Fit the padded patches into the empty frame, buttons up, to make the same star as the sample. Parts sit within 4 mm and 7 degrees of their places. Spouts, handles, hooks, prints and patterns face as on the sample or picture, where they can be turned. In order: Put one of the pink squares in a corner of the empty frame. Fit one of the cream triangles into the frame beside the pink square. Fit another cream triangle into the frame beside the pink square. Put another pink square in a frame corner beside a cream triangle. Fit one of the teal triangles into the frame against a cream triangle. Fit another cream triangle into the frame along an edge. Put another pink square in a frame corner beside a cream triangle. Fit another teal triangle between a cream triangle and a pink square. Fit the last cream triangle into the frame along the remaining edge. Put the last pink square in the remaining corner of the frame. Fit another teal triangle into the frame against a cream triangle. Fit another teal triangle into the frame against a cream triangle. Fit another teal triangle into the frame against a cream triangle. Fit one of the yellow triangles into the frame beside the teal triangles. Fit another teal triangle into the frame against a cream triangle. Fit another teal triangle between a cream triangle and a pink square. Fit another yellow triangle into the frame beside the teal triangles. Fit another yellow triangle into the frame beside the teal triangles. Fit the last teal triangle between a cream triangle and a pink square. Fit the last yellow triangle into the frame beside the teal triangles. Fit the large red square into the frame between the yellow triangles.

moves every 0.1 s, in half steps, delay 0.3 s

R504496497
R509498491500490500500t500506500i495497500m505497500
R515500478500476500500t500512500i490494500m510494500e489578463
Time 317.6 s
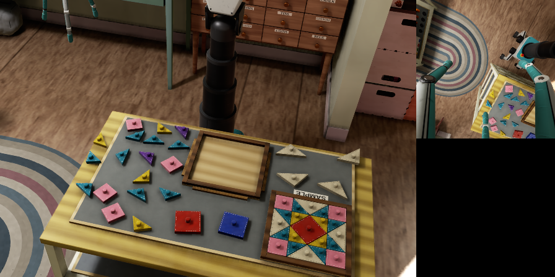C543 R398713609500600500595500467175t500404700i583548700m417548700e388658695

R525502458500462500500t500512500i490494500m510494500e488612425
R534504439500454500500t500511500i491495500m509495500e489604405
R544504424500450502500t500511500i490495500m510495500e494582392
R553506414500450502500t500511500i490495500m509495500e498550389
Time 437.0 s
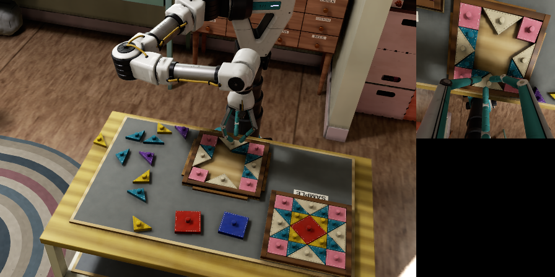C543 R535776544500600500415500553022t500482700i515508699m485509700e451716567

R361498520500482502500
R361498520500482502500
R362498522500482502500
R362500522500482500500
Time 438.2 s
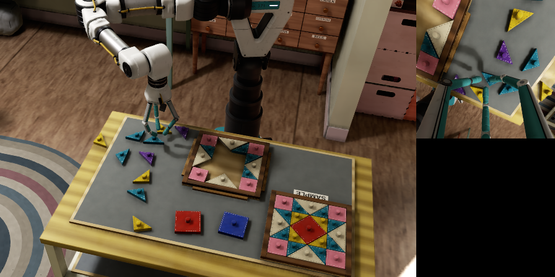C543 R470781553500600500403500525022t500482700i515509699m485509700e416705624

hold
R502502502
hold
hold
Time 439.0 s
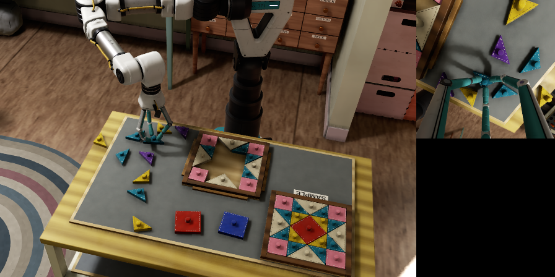C543 R468786553500600500402500521022t500483700i515508699m485509700e416705624

Rt500507500i496497500m505497500
Rt500507499i495496499m506497499
Rt500503499i494496499m507496499
hold
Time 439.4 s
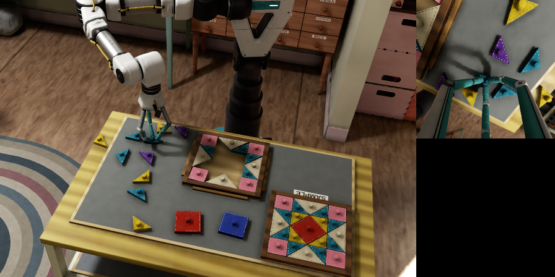C543 R468786553500600500402500521013t500487701i512508700m489506700e416705624

Ri494496499m507495498
Ri494495499m504498498
Ri494495499
Rt500507498i494496497m508496497
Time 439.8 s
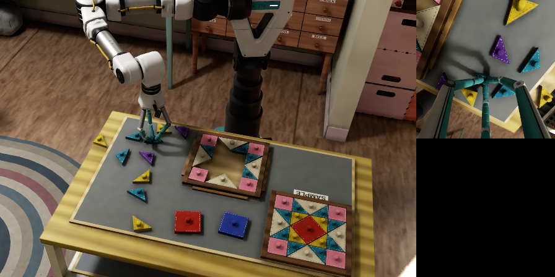C543 R468786553500600500402500521010t500488701i510507701m491505701e416705624

Rt500512495i488492494m514492494
Rt500517493i482489491m521489491
R502494502t500517494i481488491m521488491
R502482502t500515495
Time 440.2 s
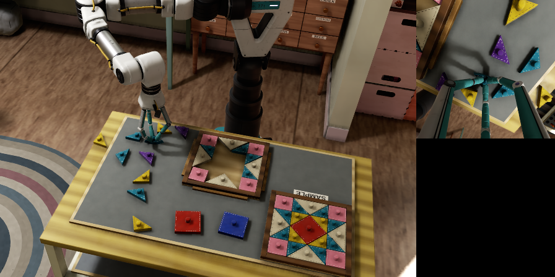C543 R468786553500600500402500521008t500488701i508506701m491505701e416705624

R508466499500494500500
R519448489500486500500
R541440472500478500500
R570442448500472500500
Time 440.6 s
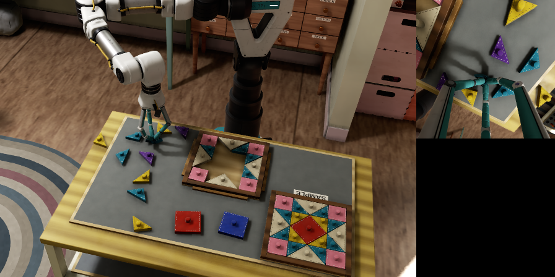C543 R468785553500600500402500521004t500491699i506505700m492504700e416705624

R594454431500470500500e535526382
R610468419500470500500e547526365
R616480414500470500500
R618488412500470500500
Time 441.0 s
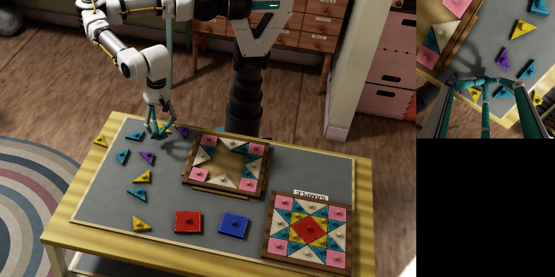C543 R474777548500600500400500510004t500491699i506505700m493504700e417706618

R619494412498470500500
R619498412498470500500
R618504414498470500500
R614510416498470500500
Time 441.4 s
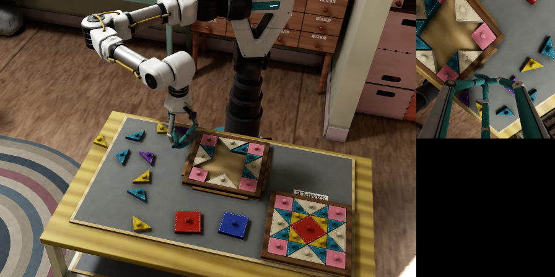C543 R492774534500600501400500493004t500491699i506505700m493504700e426710596

R600518428498470500500
R576522446498470500500
R548524467498474500500
R524520485
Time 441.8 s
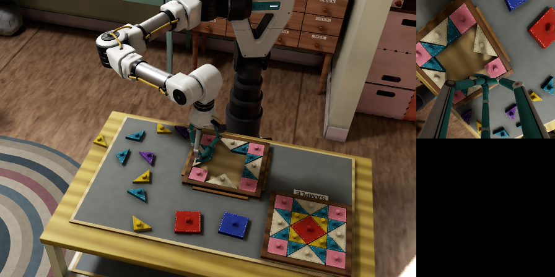C543 R510775520500600501403500477004t500491699i506505700m493504700e440714577

R509516495
R504508499498496498500
hold
hold
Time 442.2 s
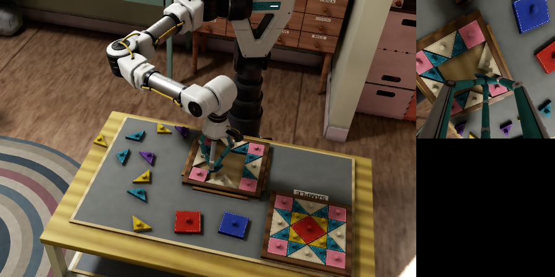C543 R518779514499600500407499464004t500491699i506505700m493504700e448716569

R503498504500500500500
hold
hold
R500506502
R500516500
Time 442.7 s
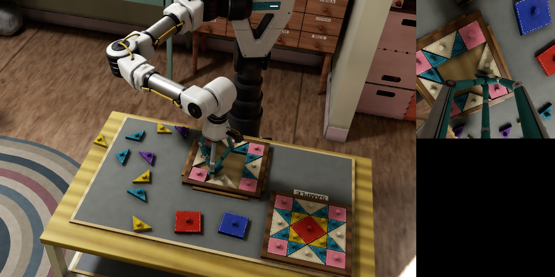C543 R518780514500600499407500463004t500491699i506505700m493504700e448716569

R500520498
R499518496
R497512492
R492506489
R493502491
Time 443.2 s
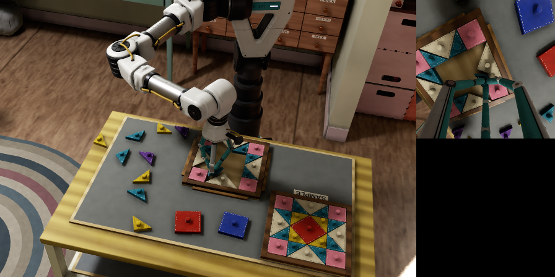C543 R518782514500600500407500463004t500491699i506505700m493504700e448717569

R495500495
hold
hold
hold
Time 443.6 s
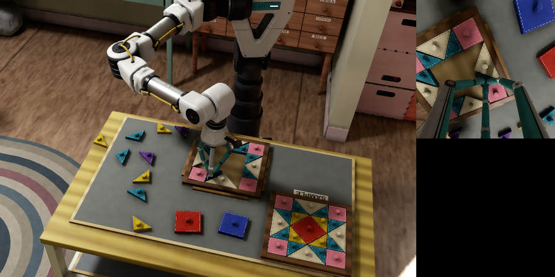C543 R517784512500600500407500463004t500491699i506505700m493504700e448718569

Rt500512496i485490493m518490492
Rt500504498i495495496m508496495
Rt500495500i505501499m496502499
Rt500492500i509504500m493504499
Rt500493500i508504500m492505500
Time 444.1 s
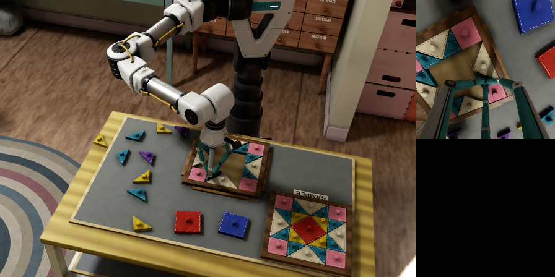C543 R517784512500600500407500463004t500491699i506505700m493504700e448718569

R502498502t500495500
Rm498501500
Rt500501500i500500501m501500500
R500490502i499499500
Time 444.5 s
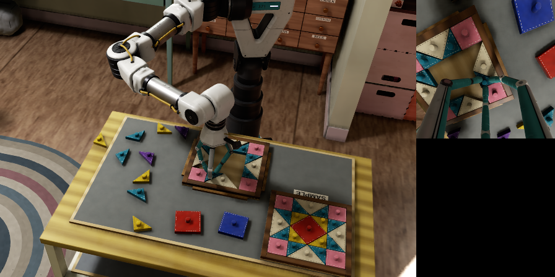C543 R517784512500600500407500463020t500483699i514508699m486508699e448718569

R500478502
R482464502500508500500
R452454500500522500500
R415456499500538500500e453474540
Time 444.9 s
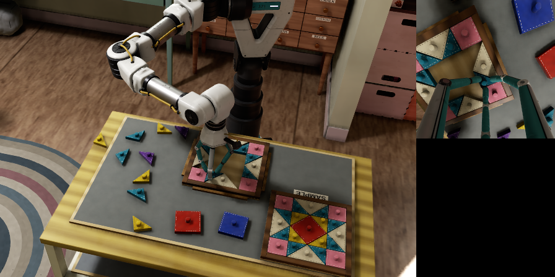C543 R517784512500600500407500463023t500482699i516509700m485509699e448718569

R383464497500546500500
R363476498500550500500
R354486495500552500500
R350498496500552500500
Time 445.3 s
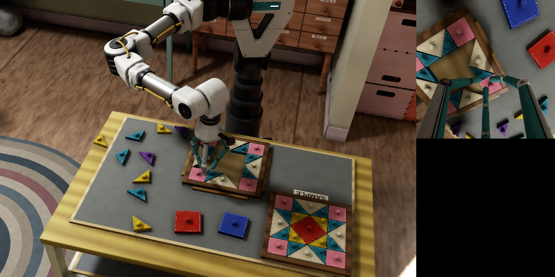C543 R511778512500600500404500472022t500483699i515509699m485509699e445715571

R350506496500552500500
R358518496500550502500
R375534498500550502500
R405544498500546502500
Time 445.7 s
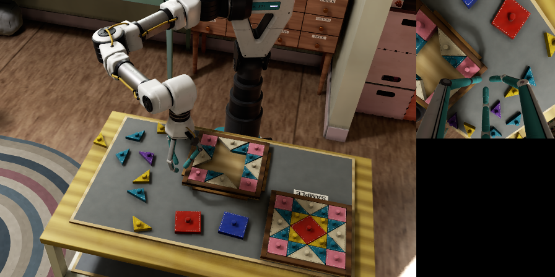C543 R488776511500600500400500499022t500483699i515509699m485509699e435713582

R443546499500540500500
R476538501500528500500
R494526503
R500514502
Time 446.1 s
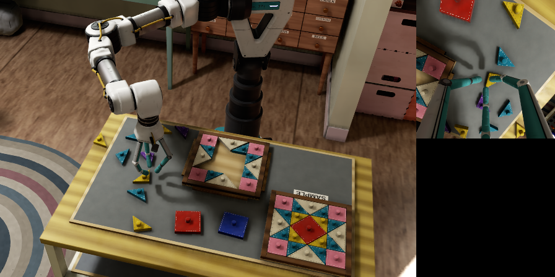C543 R467780510500600500404500527022t500483699i515509699m485509699e429713590

hold
hold
hold
Rt500502500i499499500m502499500
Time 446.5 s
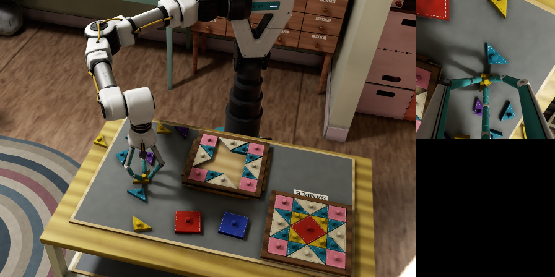C543 R464786510500600500408500538022t500483699i515508699m485509699e429714592

Rt500504500i497498500m504497500
Rt500504500
Rt500504500i497499500m504498500
Rt500504500i496498500m505498500
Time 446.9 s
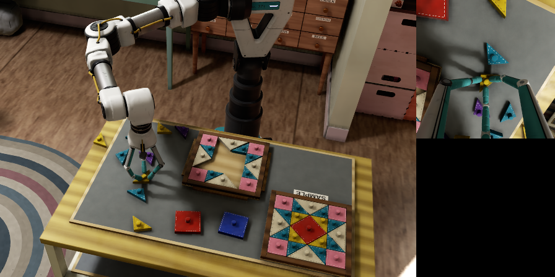C543 R464786510500600500408500538019t500485699i514508699m486508699e429714592

Rt500505500m505497500
Rt500505500i496498500m505497500
Rt500505500i495497500m506497499
Rt500506500m507496499
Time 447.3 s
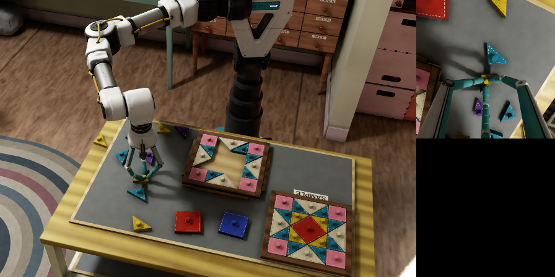C543 R464786510500600500408500538014t500488700i512507700m489507700e429714592

Rt500507499i494496499m507496499
Rt500504499i493496499m503498499
Rt500504499i497498499m505497498
Rt500509497i490494496m511493495
Rt500515494i484490492m518490492
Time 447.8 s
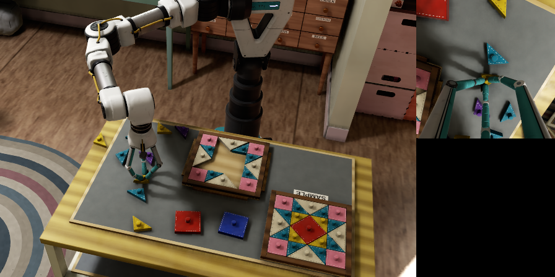C543 R464786510500600500408500538009t500491701i511507701m490506701e429714592

Rt500518493i480487491m522487490
R502490502i481488491
R503478504500498500500
R511460505500484500500
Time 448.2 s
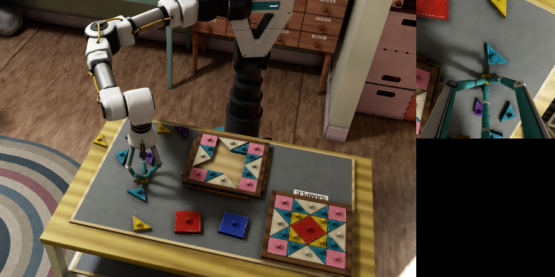C543 R464786510500600500408500538005t500493700i508507700m492505700e429714592

R525446509500468500500
R557440519500456500500
R589444531500450500500
R614456539500448500500e515490476
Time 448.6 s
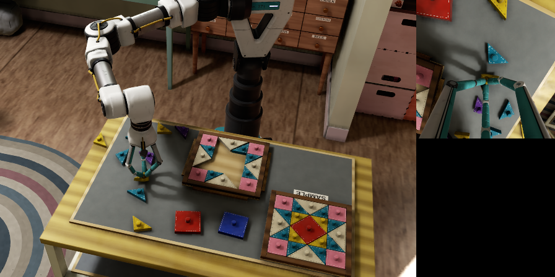C543 R465783510500600500406500535004t500494700i507507699m492505700e429714591

R627470544500448500500
R631482545500448500500
R633492545500448500500
R635496545502448500500
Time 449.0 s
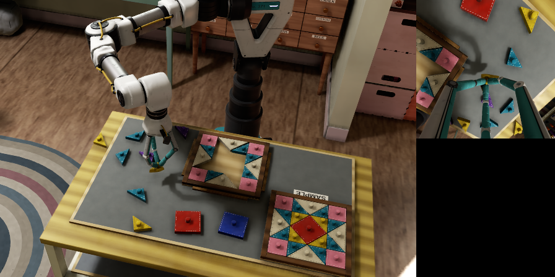C543 R478775514500600500400500509004t500494700i507507699m492505700e430712589

R635498545502448500500t500515494
R635498545502448500500
R633498545500448500500
R633498545500448498500e557506442
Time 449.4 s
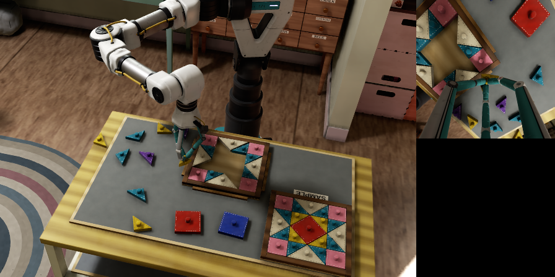C543 R498774521500600500402500480004t500494700i507507699m493505700e434712583

R633502545500448498500
R629508544500448498500
R618516541502448498500
R593522532500448500500
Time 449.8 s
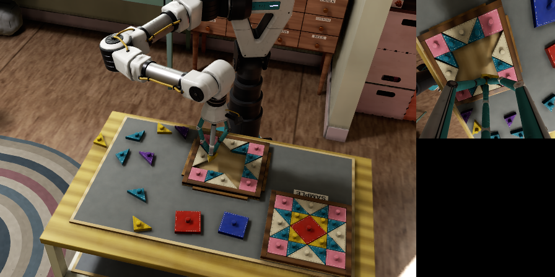C543 R522774528500600500413500450004t500494699i507507699m493505700e446714571

R564524524500452500500
R536522513500464500500
R515518508500478498500
hold
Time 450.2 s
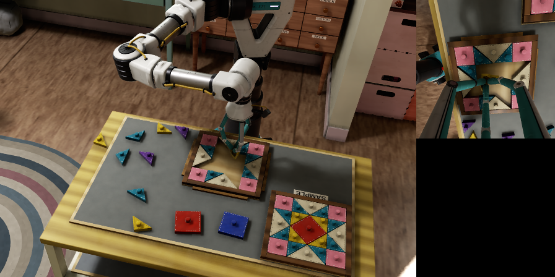C543 R537777533500600501428500430004t500494699i507507699m493505700e454716564

R503504504500496498500
R502500502500498500500
R502498502
hold
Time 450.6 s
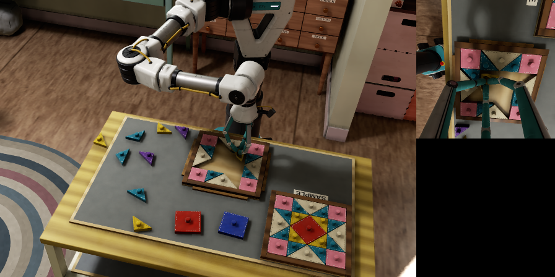C543 R540780534500600501438501422004t500494699i507507699m493505700e457717563

hold
R500506502
R500516502
R501522504
R504520503
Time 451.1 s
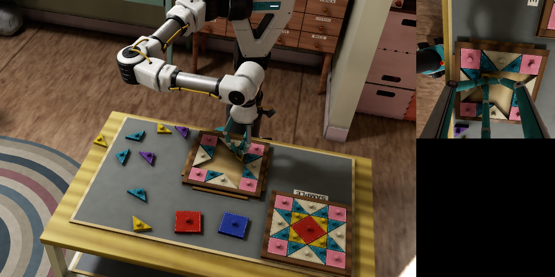C543 R540780534500600501438501421004t500494699i507507699m493505700e457718563

R509512507
R511506509500498500500
R511502507
R509500505
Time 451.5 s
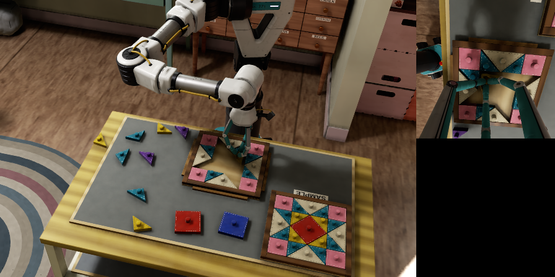C543 R540783534500600501438501421004t500494699i507507699m493505700e456719563

R506500503
hold
hold
hold
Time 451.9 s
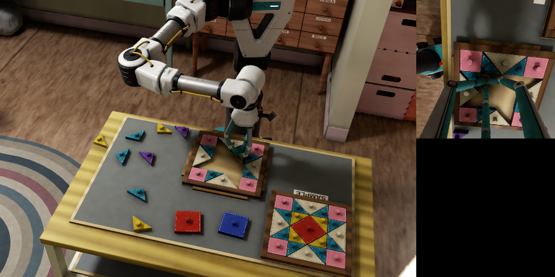C543 R541784535500600501439501421004t500494699i507507699m493505700e458720562

Rt500513495i485489493m517489492
Rt500503497i494494496m507495495
Rt500492499i504500499m496501498
Rt500489500i507502500m492503499
Rt500490501i507503501m493504501
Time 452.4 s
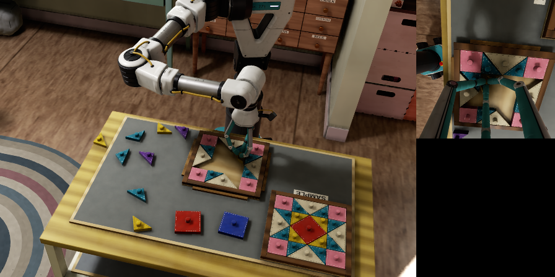C543 R541784535500600501439501421004t500494699i507507699m493505700e458720562

Rt500495501i505503501m495503501
R500492502t500499500i502501500m499501500
R500484502t500501500
R494472503500508500500i499499500
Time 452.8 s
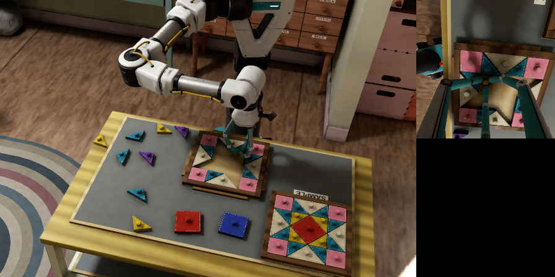C543 R541784535500600501439501421020t500483699i514508699m486508699e458720562

R480464503500524500500
R456460502500540500500
R425464500500550500500
R403470499500552500500
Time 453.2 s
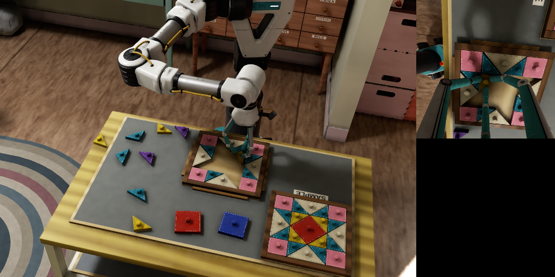C543 R541782535500600501439501421023t500483699i516509699m485509699e457719562

R389478498500552502500
R385486501500552502500
R383492501500554502500
R383496501500554502500
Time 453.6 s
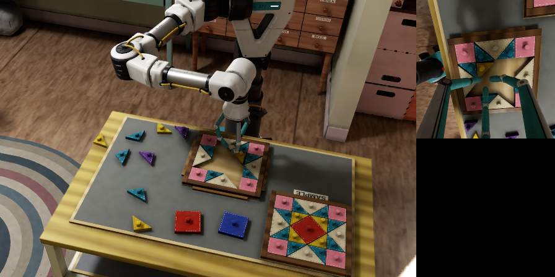C543 R532777535501600501422501437022t500483699i515509699m485509699e450716567

R381498500500554502500
R383498499500554502500e435480585
R383498499498554500500
R383496499498554500500
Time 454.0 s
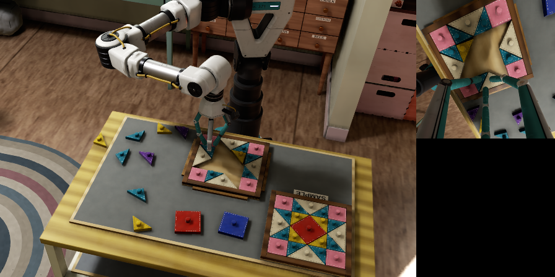C543 R511776534500600501406501466022t500483699i515509699m485509699e435714582

R381498500500552502500
R381498500500552502500
R383498499500552502500
R383496499500554500500
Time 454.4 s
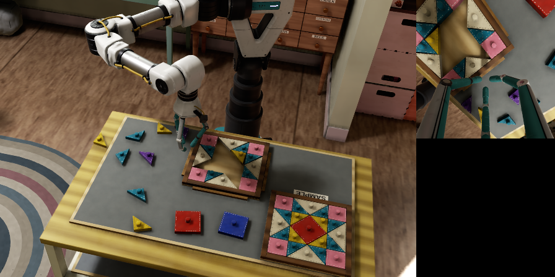C543 R494776534500600500400501491022t500483699i515509699m485509699e428712592

R383496499498554500500
R383500499498554500500
R383504499498552502500
R385512501500552502500
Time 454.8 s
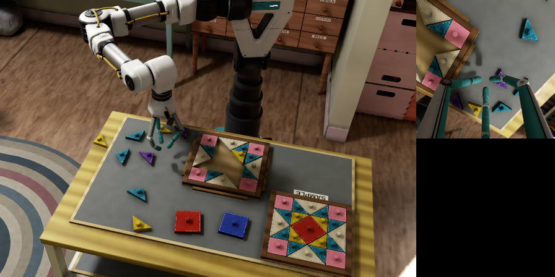C543 R473776533500600501403500524022t500483699i515509699m485509699e421709607

R389522500500552502500
R407532500500554502500
R436540500500554502500
R464538503500550502500
